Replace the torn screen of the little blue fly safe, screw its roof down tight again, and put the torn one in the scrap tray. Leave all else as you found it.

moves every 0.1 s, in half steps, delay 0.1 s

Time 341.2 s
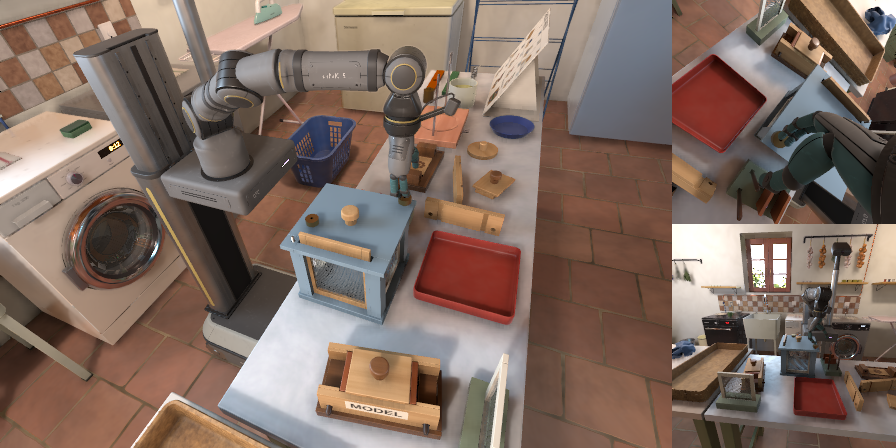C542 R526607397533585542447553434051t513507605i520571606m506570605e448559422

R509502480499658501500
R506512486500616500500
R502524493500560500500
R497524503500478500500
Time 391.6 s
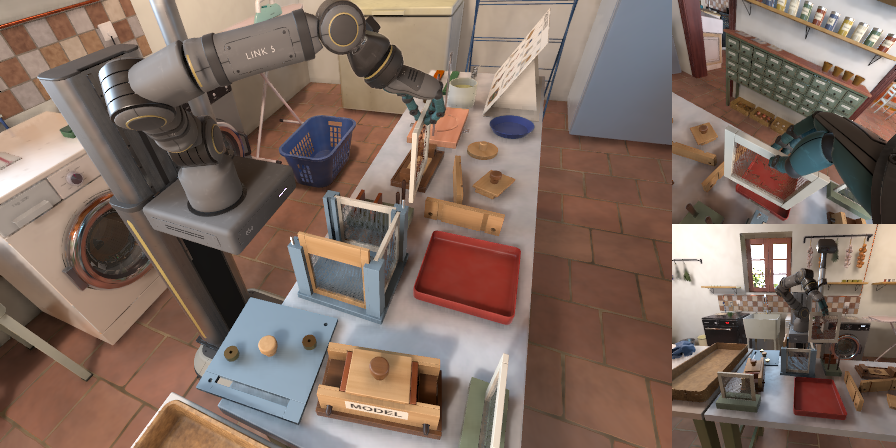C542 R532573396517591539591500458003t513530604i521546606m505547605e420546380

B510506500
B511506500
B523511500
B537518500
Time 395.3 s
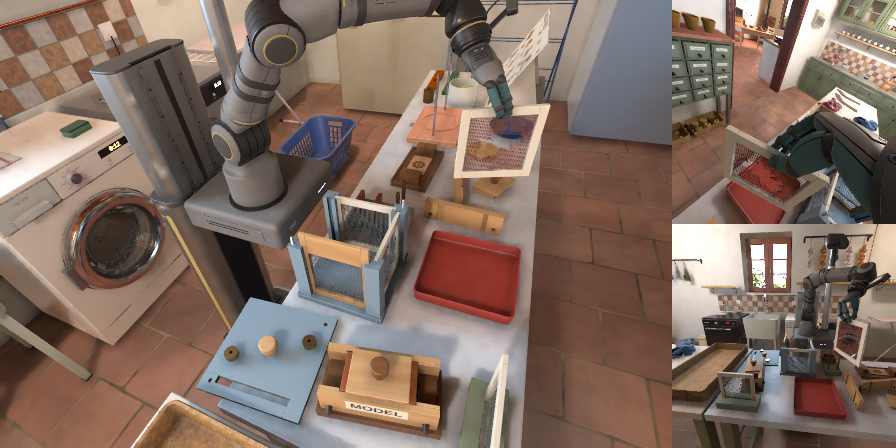C542 R565575398541591492481500402003t513530604i521546606m505547606e472538411

R501530501500542500500
R501560501500530500500e537532498
R500594500
R500624500
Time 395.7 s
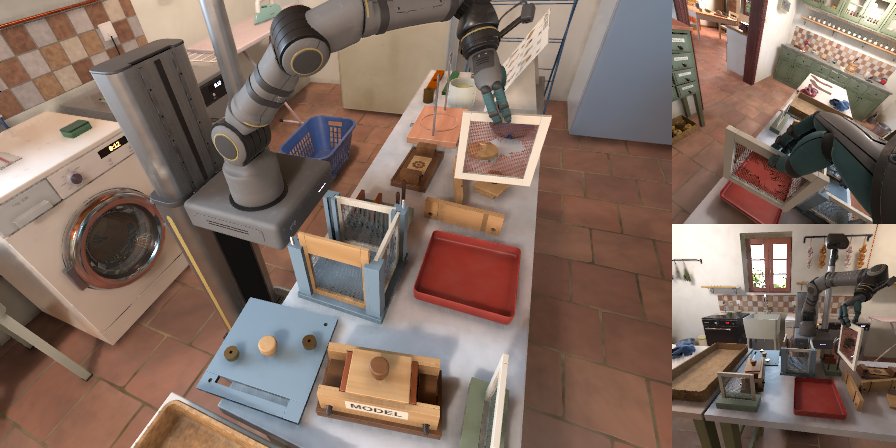C542 R566579398538591483459500409003t513530604i521546606m505547606e480544413

R500638497
R499642499
R499634499e520532481
R499612499e520532483
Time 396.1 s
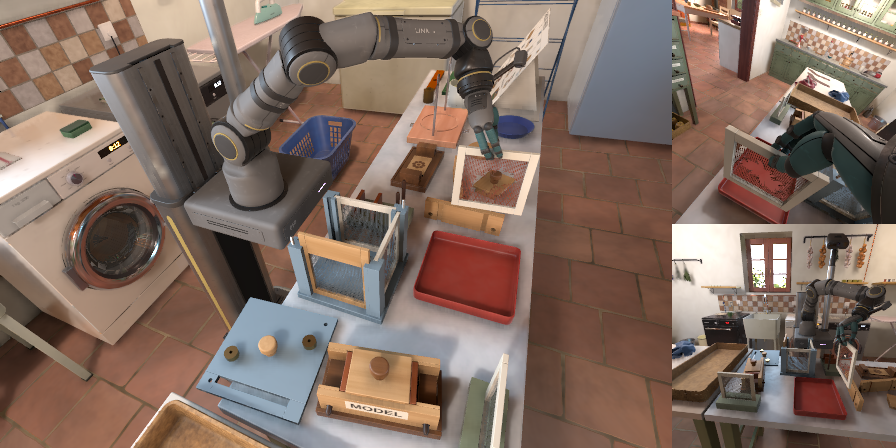C542 R566599398538591481456500410003t513530604i521546606m505547606e483547410

R499584499
R499552499
hold
hold
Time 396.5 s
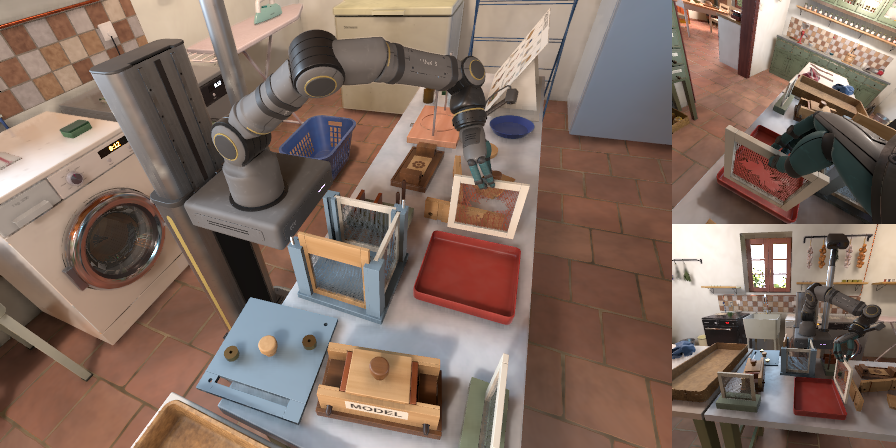C542 R566614398538591482456500410003t513530604i521546606m505547606e486552408

hold
hold
R494516497
R493534496t502511496i498494498m500496498
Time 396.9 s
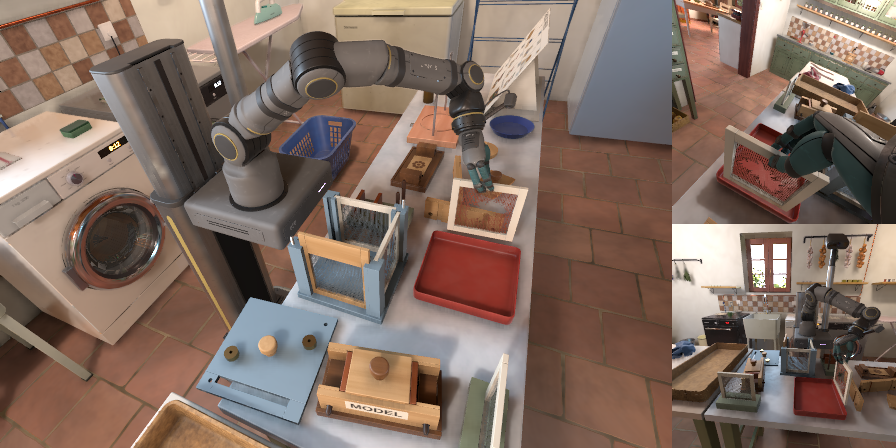C542 R566616398538591482456500410003t513530604i521546606m505547606e486552408

R490550493t502510496
R489554491500498500500t502509497i498495498m500497499
R489548489504498499500t502508498
R486542483510498496500t501507498i499495498
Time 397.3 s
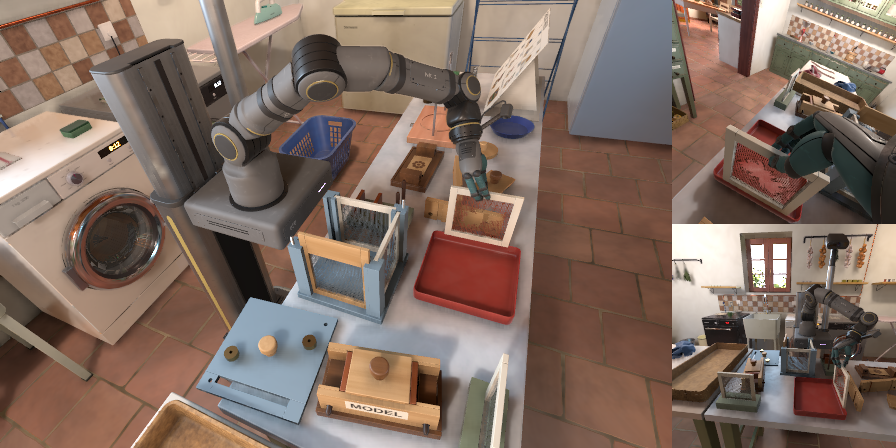C542 R565621397538590481456500410003t514531604i520546606m506547605e486553407

R484536469521500490500t498506498
R478516452533500485500m499497499e449478444
R471508439541500479500e432472432
R470510434546500478500t500507498i499496499e425476428
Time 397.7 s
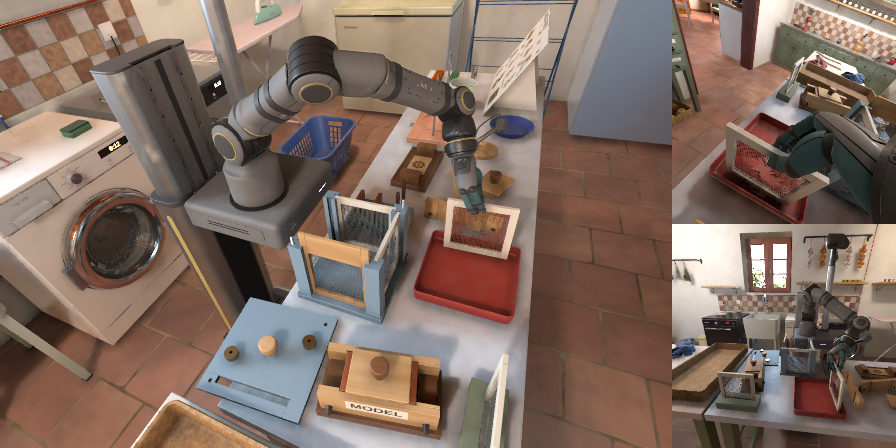C542 R563627394542590489457509410004t514530604i520546606m506547606e483552403

R470516434547500477500
R470520437547500477500
R470528434540500481500
R470534434530500485500
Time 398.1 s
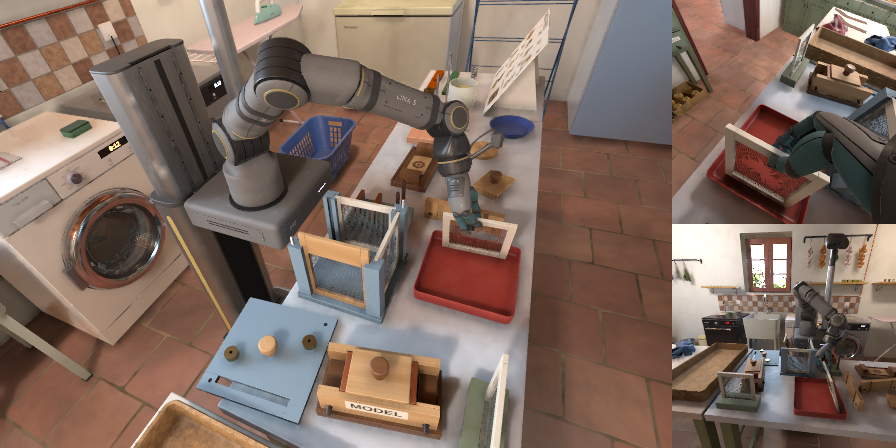C542 R558629385552585511459536416005t514530604i520546606m505547606e472549392

R469546433519500490500
R470556434510500496500
R471564439e488530464
R475570446t499506498e495534469
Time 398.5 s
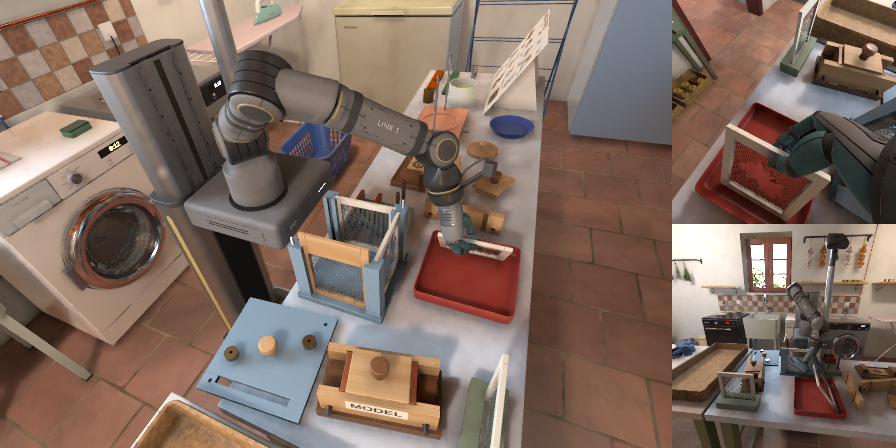C542 R554636375558578522462550422004t514530604i520547606m505547606e465551385

R481568454e500536472
R485564464
R488556473t497504499
R490552479
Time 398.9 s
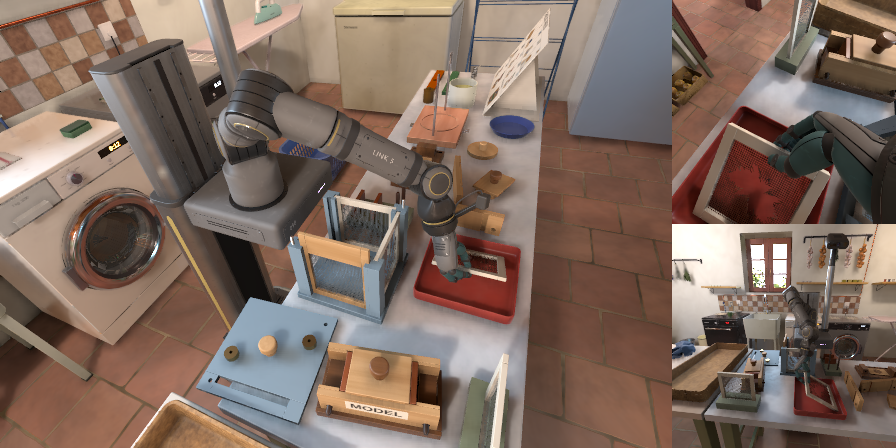C542 R550646367558578523462551422004t516531604i521549607m505547606e465556380

R493548484
R495544489
R496532493
Rt495506498m500498498
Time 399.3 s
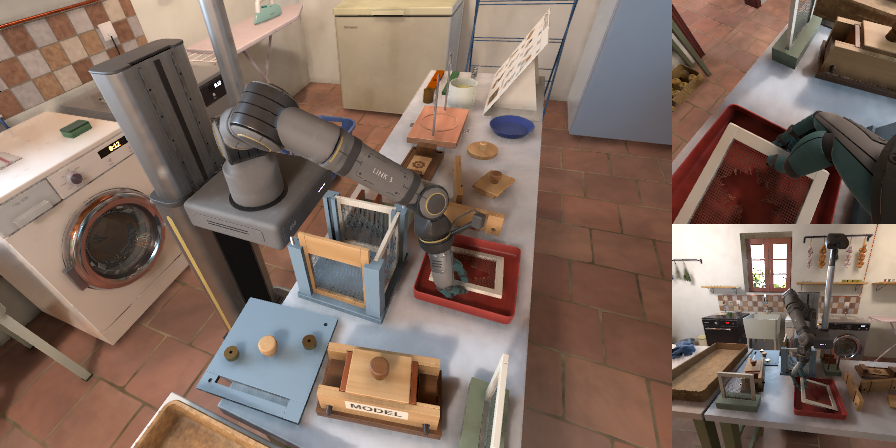C542 R549654364558578523463551423008t516529604i521552607m505547606e466560379

hold
Rm500499499
hold
hold
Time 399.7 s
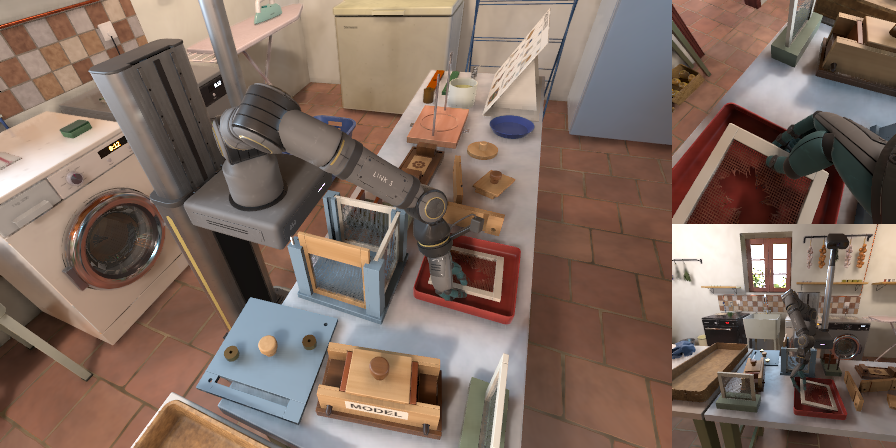C542 R549655364558578523463551422008t516528604i521552608m505546607e466560378

Rt497503499i499495498m500500499
Rt500501500i500501500m500500499
Rt500499500m500501500
Rt500498500i500502500m500502500
Rt499497500i499502500m500504500
Rt499496500i499503500m500505500
